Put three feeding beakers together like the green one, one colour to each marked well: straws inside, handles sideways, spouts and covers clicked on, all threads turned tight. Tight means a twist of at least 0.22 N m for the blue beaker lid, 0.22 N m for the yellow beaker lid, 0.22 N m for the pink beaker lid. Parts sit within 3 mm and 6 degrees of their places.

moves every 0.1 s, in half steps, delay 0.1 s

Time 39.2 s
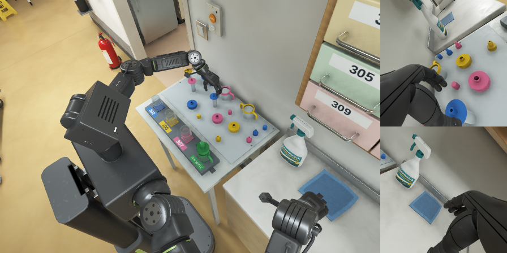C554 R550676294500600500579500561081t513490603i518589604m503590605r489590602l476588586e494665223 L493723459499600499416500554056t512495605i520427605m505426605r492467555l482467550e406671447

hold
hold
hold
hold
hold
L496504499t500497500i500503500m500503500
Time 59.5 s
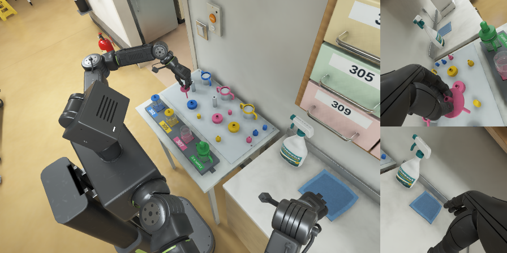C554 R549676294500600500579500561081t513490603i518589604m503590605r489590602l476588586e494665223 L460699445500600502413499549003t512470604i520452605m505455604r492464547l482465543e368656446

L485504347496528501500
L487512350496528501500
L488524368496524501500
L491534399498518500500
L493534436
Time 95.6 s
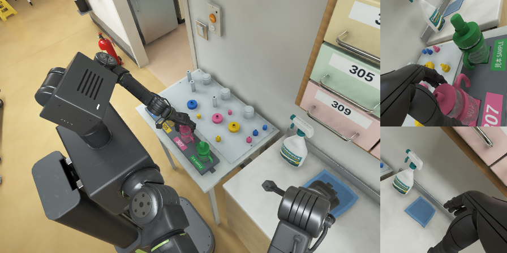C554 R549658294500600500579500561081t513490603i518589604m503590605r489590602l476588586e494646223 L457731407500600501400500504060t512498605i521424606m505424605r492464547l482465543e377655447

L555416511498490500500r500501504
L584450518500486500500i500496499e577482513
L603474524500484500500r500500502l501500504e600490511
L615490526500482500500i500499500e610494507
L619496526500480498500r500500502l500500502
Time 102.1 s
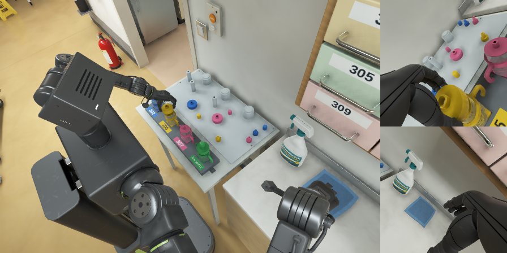C554 R549657294500600500579500561081t513490603i518589604m503590605r489590602l476588586e494646223 L436723436500600500405500470051t513498605i520434605m505435605r491465547l482465543e347644435

L500528500
L498514498
hold
hold
L498500500
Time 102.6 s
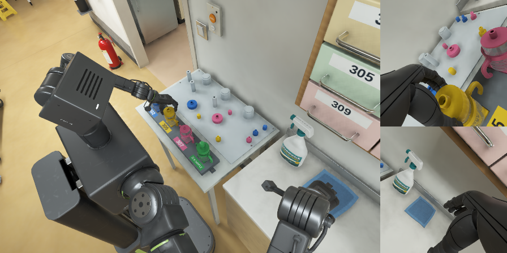C554 R549658294500600500579500561081t513490603i518589604m503590605r489590602l476588586e494646223 L437728436500600500405500470051t513499605i520435605m505435605r491465547l482465543e350646438

hold
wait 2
L498500498500518500500
L498500498500538500500
L498502498500562502500
L498502498500576500500
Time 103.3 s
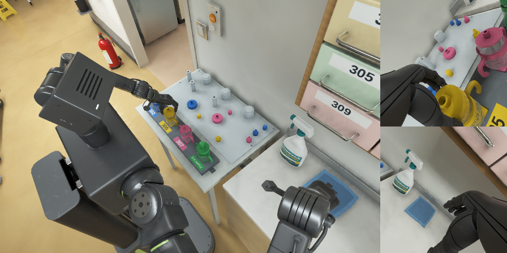C554 R549658294500600500579500561081t513490603i518589604m503590605r489590602l476588586e494646223 L437728436500600500402500482051t513499605i520435605m505435605r491465547l482465543e350646437

L498500498500586500500
L498500498500596500500
L499500496500606500500t499478499r500499500
L499500494498618498500
L497500493496630497500e575506537
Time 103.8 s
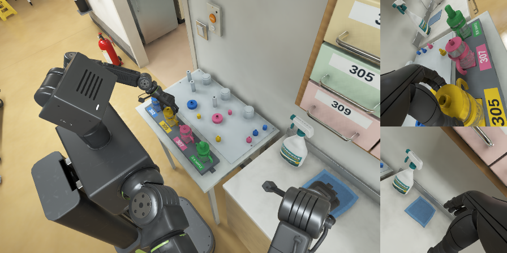C554 R550658293500600500579500561081t513490603i518589604m503590605r489590602l476588586e494646223 L437728435499600501410498544050t514498605i520434605m505435605r491464547l482465543e353646439

L495500495496640499500
L495500495498646500500
L492500497500648502500
L492500497500648502500e611508527
L492500499500648502500e622490523
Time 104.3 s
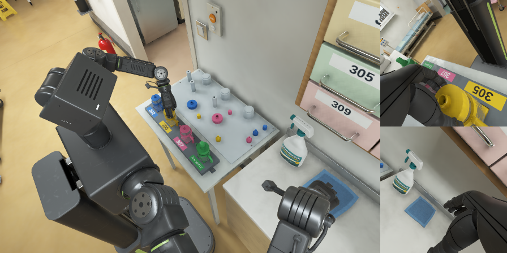C554 R549658294500600500579500561081t513490603i518589604m503590605r489590602l476588586e494646223 L436728434501600500486500599050t514498605i520434605m505435605r491464547l482465543e370648446

L492500501502650502500e629466518
L491500503502638502500e620450512
L493500505502612502500e599452505
L493500505502578502500
L495500503502544502500t498478499
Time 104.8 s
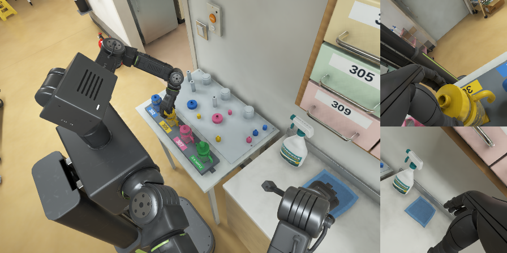C554 R549658294500600500579500561081t513490603i518589604m503590605r489590602l476588586e494646223 L435728434501600499571500571050t514498605i520434605m505435605r491464547l482465543e392643450

hold
hold
L498500502502502500500
hold
Lt499482500i499509499m500509498
Lt499492501i500504500m500504500
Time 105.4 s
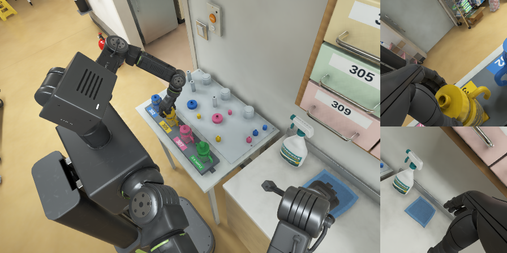C554 R549658294500600500579500561081t513490603i518589604m503590605r489590602l476588586e494646223 L435728434500600500580500561051t512498605i520434605m505435605r491464547l482465543e397641449

Lt500501500i500499500m500499500
Lt500501500i500499500
L498500500500498500500t500501500i500498500m500499500e504496501
L498500500500474500500t500502500i500498500m500498500e489498502
L498498500500440500500t500503500i500497500m500497500
L498498502500406500500m500497500e443506502
L498498502500384498500t500499500
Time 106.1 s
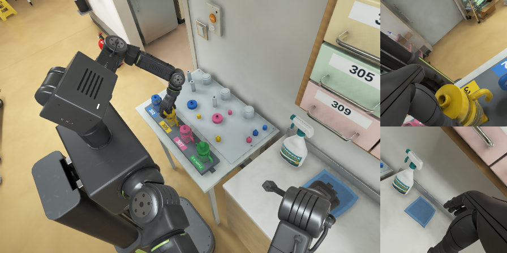C554 R550658294500600500579500561081t513490603i518589604m503590605r489590602l476588586e494646223 L435728434500600500567500574059t513502605i520430605m505431605r491464547l482465543e395640450

L498500502500372498500i500494500m500494500r500502502l500500502
L498500502500366498500t500497500i500493500m500493500r500501503l500501503e383528484
L498498502498364500500t500497500r500502506l501502505
L498498502498364500500l500501503
L498498502498364500500r500500502l500500503
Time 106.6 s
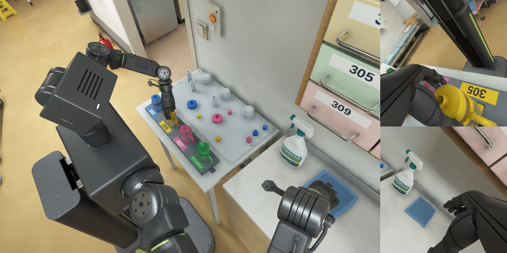C554 R549657294500600500579500561081t513490603i518589604m503590605r489590602l476588586e494646223 L435728434500600501484499599063t513499605i520423605m505424605r491466551l482467547e376644448

L498498500500366498500r500500502l500500501
L498498500500368498500l501500501
L498498500500372498500l501500501
L500498500501380496500r500500502
L500498498501394496500l500500501
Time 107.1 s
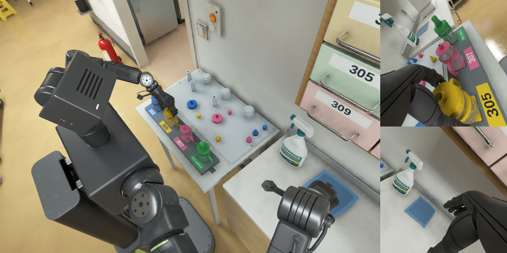C554 R549657294500600500579500561081t513490603i518589604m503590605r489590602l476588586e494646223 L435729435498600501411498546063t513499605i520423605m505423605r491466554l482467549e356645441

L503496496499404496500
L501496494499406496500
L503496496499402496500
L502496500501396496500
L504496503503386496500
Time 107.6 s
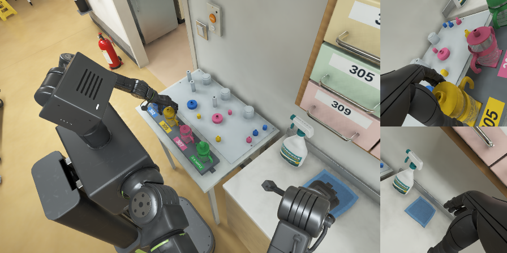C554 R549658294500600500579500561081t513490603i518589604m503590605r489590602l476588586e494646223 L435729435498600499402497478063t513499605i520423605m505423605r492466556l482467550e349645437

L505494505503380494500
L505494505505394495500
L504496503505418497500
L500498500502450498500
hold
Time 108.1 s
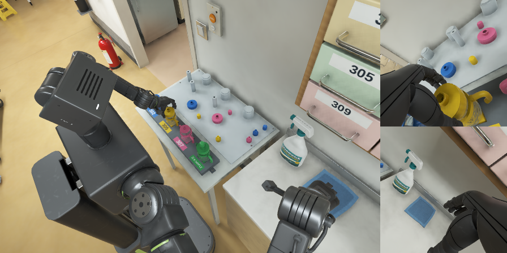C554 R550658294500600500579500561081t513490603i518589604m503590605r489590602l476588586e494646223 L436728435500600500440500420063t513499605i520423605m505423605r492466556l482467550e358648442

L496498499500490500500
hold
L498500500
hold
hold
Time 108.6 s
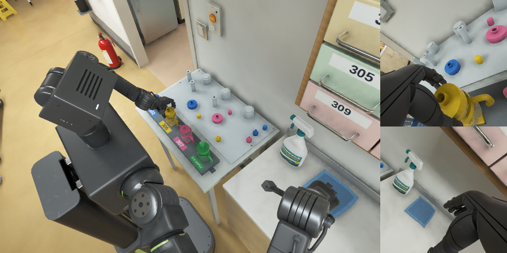C554 R549657294500600500579500561081t513490603i518589604m503590605r489590602l476588586e494646223 L436728435500600500446500416063t513499605i520423605m505423605r492466556l482467550e361649443

Lt500497500i500505500m500505500
hold
L496498499500502500500t500497500i500505500m500505500
L498500500500504500500t500497500i500505500m500505500
L498500500500518500500t500497500i500505500m500505500
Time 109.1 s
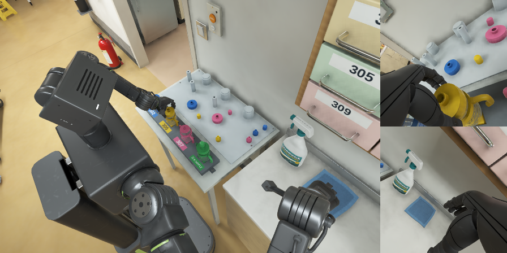C554 R549658294500600500579500561081t513490603i518589604m503590605r489590602l476588586e494646223 L436728435500600500446500416055t513496605i520428605m505428605r492466556l482467550e361649443

L498502500500538500500t500502500i500501500m501500500
L498502500500574500500t500492500i499503500m500503500r500500499
L496502497500604500500t500483499i499507500m500506499r500500497l500500498
L494500499500614500500t500475497i499511499m500511498l501500498
L496498499500612498500t500478498
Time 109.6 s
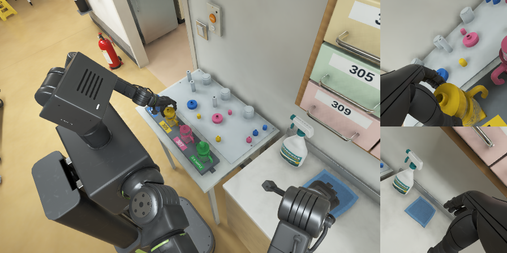C554 R549658294500600500579500561081t513490603i518589604m503590605r489590602l476588586e494646223 L436729435499600500416499446052t514494605i520429605m505429605r492466554l482467549e354647440

L498498502500602498500t500478497i499514499m500514497r500500498l501499498
L500498502499596496500r500500498l500500498
L499498504498590498500r500500498l500500498
L499498504500590498500r500500498l500500498
L500498502500602498500
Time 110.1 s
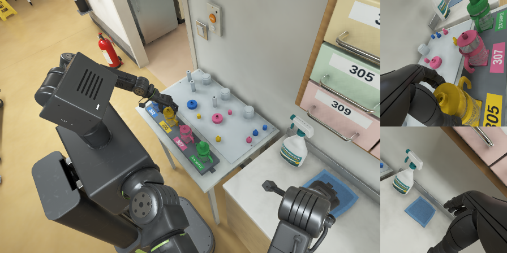C554 R550658294500600500579500561081t513490603i518589604m503590605r489590602l476588586e494646223 L435729435498600500401498513051t514493605i520430605m505429605r492466551l482466546e350645437

L500498500498618498500r500500498l500499498
L500498500496630497500e578506540
L500498498496638499500
L500498500498642500500t499478497r500499499l500499499
L500498500498642500500e612506535
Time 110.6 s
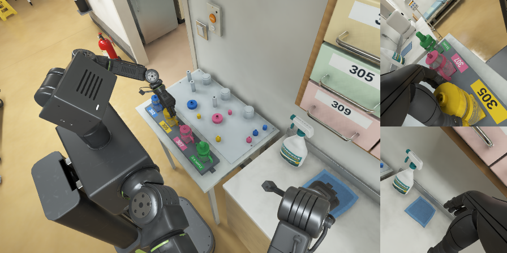C554 R549658294500600500579500561081t513490603i518589604m503590605r489590602l476588586e494646223 L435729435500600501443499582051t514493605i520430606m505430605r492466549l482465544e361646443

L500498498498644500500
L500500498500642502500e614498523
L500500498500644502500t498477497i499512499r500499499e619482518
L498498500502642502500e622466513
L498498502502622502500e608456506
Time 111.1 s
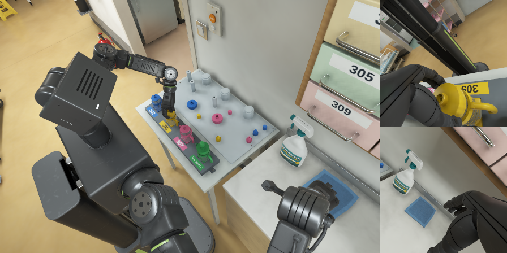C554 R549658294500600500579500561081t513490603i518589604m503590605r489590602l476588586e494646223 L436729435501600500538499592051t514494605i520430606m505430605r492465548l482465543e383647449

L498498502502592502500e585462498
L498498502502558502500
hold
hold
L498498500
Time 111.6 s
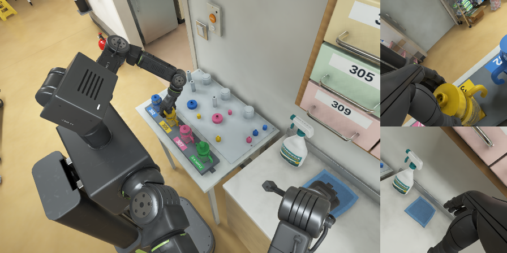C554 R550658294500600500579500561081t513490603i518589604m503590605r489590602l476588586e494646223 L436729435500600500579500561051t512494605i520430606m505430605r492464547l482465543e398640449

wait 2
L498498500500500500500
Lt500480498i499510499m500511498
Lt500492500i500504500m500505500
Lt500501500i500499500m500499500
Lt500501500m500499500
L498500500500498500500t500501500i500498500m500498500
L498498500500474500500t500502500i500498500m500498500
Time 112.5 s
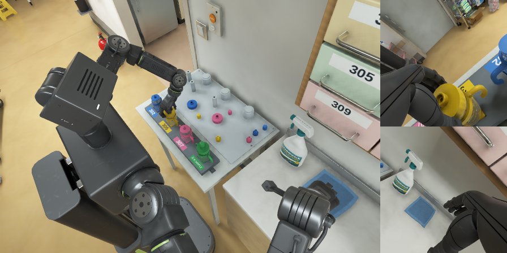C554 R549658294500600500579500561081t513490603i518589604m503590605r489590602l476588586e494646223 L436729435500600500580500561055t512496605i520429606m505428605r492464547l482465543e398640449

L498498500500440500500t500504500i500496500m500496500e465502504
L498498500500406498500t500503500
L498498500500384498500t500501500
L498500500500372500500i500498500m500498500r500502502l500500502
L498498500498366500500r500501505l500502504e389524487
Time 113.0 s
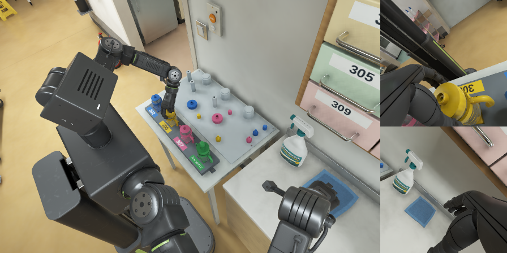C554 R550658294500600500579500561081t513490603i518589604m503590605r489590602l476588586e494646223 L436729435500600501539499592062t512499605i520425606m505424605r492465547l482465543e390641450

L498498500498364500500r500500504l501503504
L496498501500364498500r500500503l501502504
L496498499500364498500r500500502l500500502
L498498500500366498500l500500502
L498498500498370498500r500500502
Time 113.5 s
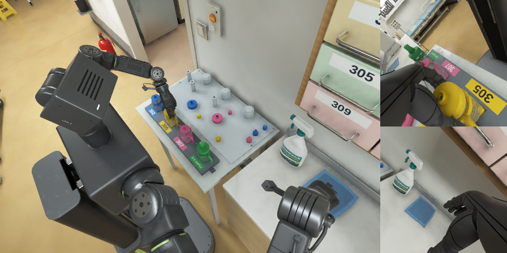C554 R549658294500600500579500561081t513490603i518589604m503590605r489590602l476588586e494646223 L436729435499600501448499585062t512499605i520424606m505423605r492466553l482467548e368645446

L498498500500374498500
L498498498500384498500r500500502l500500501
L501496496501394496500
L501496494499404496500
L501496494499406496500
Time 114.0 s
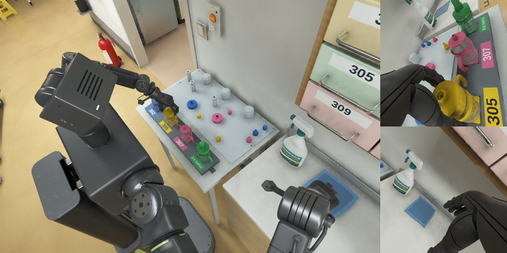C554 R549658294500600500579500561081t513490603i518589604m503590605r489590602l476588586e494646223 L435729436498600501402497519063t512499605i520423606m505423605r492466555l482467550e352645439

L501496496501404496500
L502498498501398496500
L504496503503386494500
L504494503503378494500
L504494503503390494500
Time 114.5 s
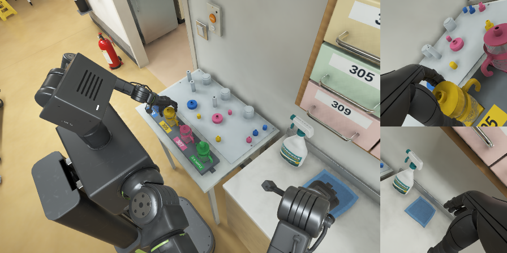C554 R549658294500600500579500561081t513490603i518589604m503590605r489590602l476588586e494646223 L435729435498600499413498451063t512499605i520423606m505423605r492466555l482467550e351646438

L502494502503414496500
L500498500502448498500
hold
L498500500502490500500
hold
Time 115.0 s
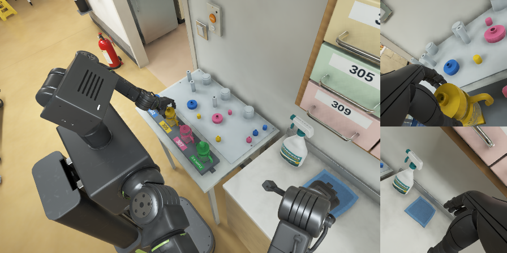C554 R550658294500600500579500561081t513490603i518589604m503590605r489590602l476588586e494646223 L436729435500600500445500416063t512499605i520423606m505423605r492466555l482467550e361649443

hold
hold
Lt500496500i499504500m500505500
L498498498500502500500
Li500504500m500505500
L496498499500504500500t500497500i500504500m500505500
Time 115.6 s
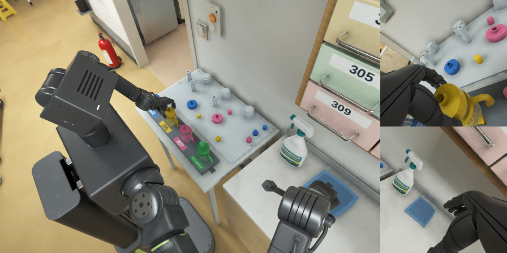C554 R549658294500600500579500561081t513490603i518589604m503590605r489590602l476588586e494646223 L436729435500600501446500416057t512496605i520426606m505426605r492466555l482467550e362649443

L498500500500518500500t500497500i500504500m500505500
L498502500500538500500t500501500i500504500m500500499
L498502500498574500500t500497500i500501500m500502500
L496502499498604500500t500487500i500504500m500505499r500500499l501500499
L494500499500614500500t500478498i499508499m500510498r500500497l501500498
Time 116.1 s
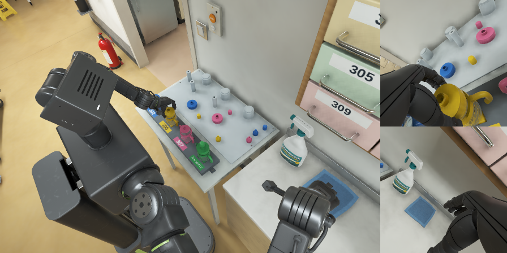C554 R550658294500600500579500561081t513490603i518589604m503590605r489590602l476588586e494646223 L436729435499600500431500427054t513496605i520429606m505429605r492466555l482467550e357648441

L496500499500610498500t500476497i499511499m500512498
L498500502500602498500i499512499m500513498l501500498
L499498504499596496500i499513499r500500498l500500498
L499498504499592496500m500514498r500500498
L499498504501590496500r500500498l500500498
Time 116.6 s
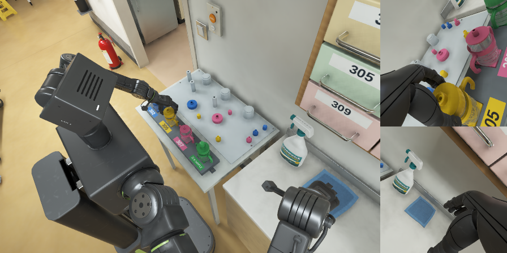C554 R549658294500600500579500561081t513490603i518589604m503590605r489590602l476588586e494646223 L435729435498600500400498494051t513492605i520429605m505429605r492466552l483467547e350646437

L500500502500602498500
L500500500498616498500r500500498l500499498
L500500500498630500500e580504540
L502498498496638499500
L502498500498642500500t499478497r499499498l500499499
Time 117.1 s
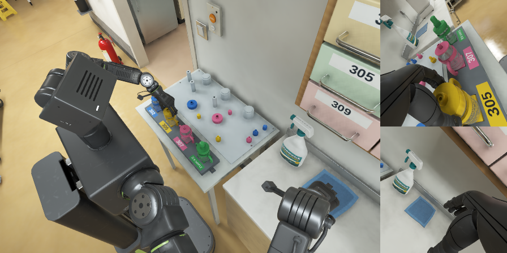C554 R549658293500600501579500561081t513490603i518589604m503590605r489590602l476588586e494646223 L435729435499600501422498562051t514493605i520429605m505429605r492466549l482466545e357646441

L500498500498644500500e612508535
L498500498498644500500
L500498498498642502500e614498523
L500500498500642502500e617484518
L500498500502642502500e620468512
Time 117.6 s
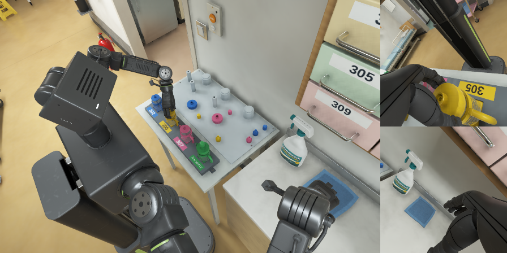C554 R549658294500600500579500561081t513490603i518589604m503590605r489590602l476588586e494646223 L436729435501600500509500600051t513493605i520430605m505429605r491465548l482465544e378648448

L500498500502622502500e608456506
L498498500501594504500e587460501
R498498500 L498498502501558504500
hold
L498498502500512500500
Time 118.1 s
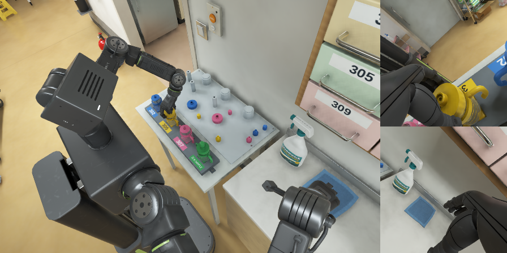C554 R550658294500600500579500561081t513490603i518589604m503590605r489590602l476588586e494646223 L436729435500600500576500565051t513493605i520430605m505430605r491465548l482465544e397641449

hold
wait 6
Lt499486499i500507500m500508499r500499500
Lt500498500i500501500m500501500r500499500
Lt500501500i500499500m500499500r500501500
L500500500500494500500t500501500i500499500m500499500r500501500
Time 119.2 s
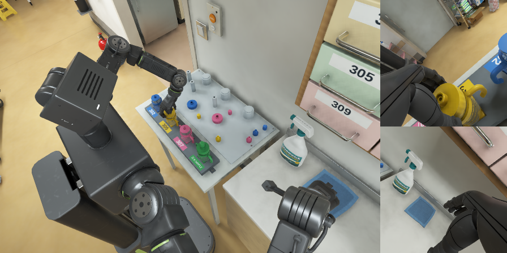C554 R549658294500600500579500561081t513490603i518589604m503590605r489590602l476588586e494646223 L436729435500600500580500561053t513495605i520429606m505429605r491464548l482465544e398641449

L500498500500466500500t500501500i500498500m500498500
L498498498500432500500t500502500i500497500m500498500e465500504
L498498500500402500500t500504500i500496500m500496500
L496498499500382500500t500502500
L498500500500372498500e396522492
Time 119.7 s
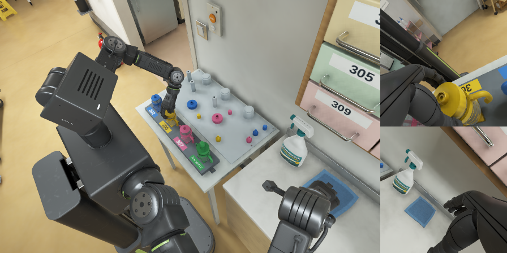C554 R550658294500600500579500561081t513490603i518589604m503590605r489590602l476588586e494646223 L436729435500600500552500586060t513498605i520425606m505425606r491465548l482465544e394641450

L498498500500366498500i500499500r500501502l500502502
L496498499500364498500m500499500r500501505l501502503
L496498501498364500500r500500504l500501505
L496500499498364498500r500500503
L498498500498366498500r500500502e391510459
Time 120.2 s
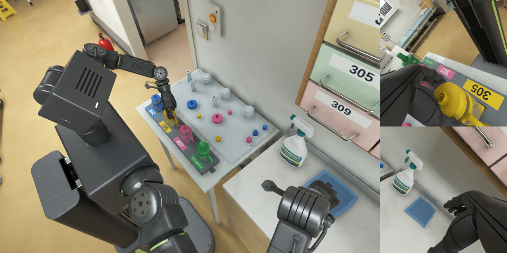C554 R549657294500600500579500561081t513490603i518589604m503590605r489590602l476588586e493645222 L436729435499600501462499592062t513498605i520424606m505423605r492466552l482467547e372644447

L498498500500370498500l500500501
L498498500500376498500r500500502l501500501
L498496498500386498500
L499496496499396496500r500500502
L501496494499404496500l500500501
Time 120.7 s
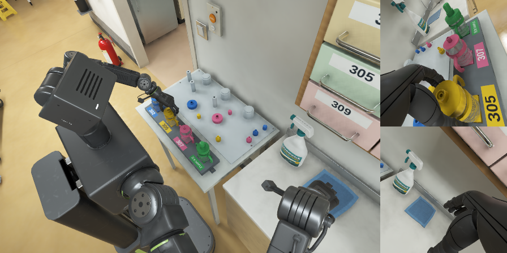C554 R549657294500600500579500561081t513490603i518589604m503590605r489590602l476588586e494646223 L435729436498600501404497529062t513498605i520423606m505423605r492466554l482467549e354645440

L501496494499406496500
L503498496501402496500
L502496500503396496500
L504494503503384494500
L504494503503380494500
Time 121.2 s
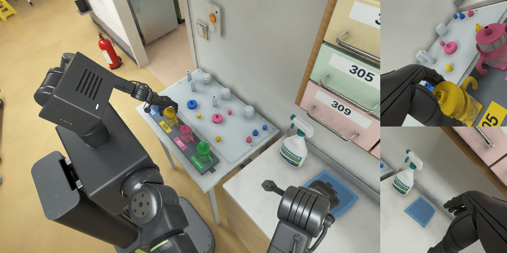C554 R549657294500600500579500561081t513490603i518589604m503590605r489590602l476588586e494646223 L435730435498600499407497462062t513498605i520423606m505423605r492466556l482467550e351646438

L504494503503396494500
L502496502503420496500
L500498500502452498500
hold
hold
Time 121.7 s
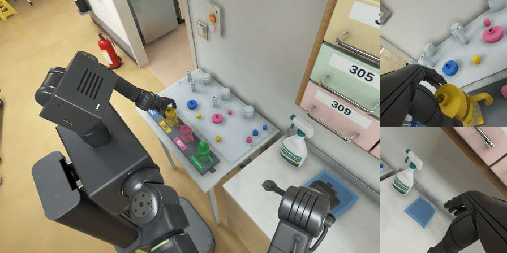C554 R550658294500600500579500561081t513490603i518589604m503590605r489590602l476588586e494646223 L436729435501600500445500417062t513498605i520423606m505423605r492466556l482467550e360649443

hold
hold
Lt500501500
Lt500496500i500504500m500505500
L498498500500502500500
Li500504500m500505500
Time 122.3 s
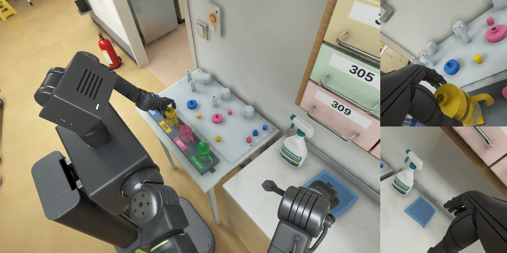C554 R550658294500600500579500561081t513490603i518589604m503590605r489590602l476588586e494646223 L436729435500600500446500416061t513498605i520424606m505424606r492466556l482467550e362650443

L498500500500504500500t500496500i500504500m500505500
L498500500500518500500t500501500i500504500m500505500
L498502500500538500500i500504500m500500499
L498502500500574500500t500492500i499502500m500503499r500500499l500500499
L496502499500604502500t500481499i499505500m500506499r500500498l500500498
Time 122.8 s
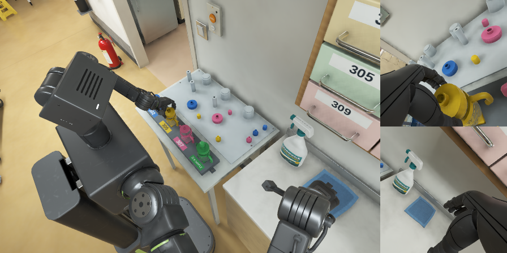C554 R550658294500600500579500561081t513490603i518589604m503590605r489590602l476588586e494646223 L436729435500600500439500421054t513497605i520429606m505430605r492466556l482467550e359649442

L496500499500614500500t501474497i499509499m500511498r500500497l501500498
L496498499500610498500t500477497i499510499l501500498
L498498502498602498500t500478497i499512499m500514498r500500498l501499498
L499498504498596498500t499478497r500500498
L501498504501592496500r500500498l500500498
